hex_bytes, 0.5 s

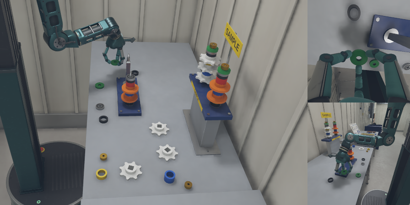R -127 892 1466, 1 100 0, -27 0 -96, 42, tips 0 -29 152, 25 15 152, -26 15 152. Base. Camera 995, 5 62 78, 100 -9 0

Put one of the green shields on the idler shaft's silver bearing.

993BE84618017FCAC3D1380080080080E8017F67F2801802800800800
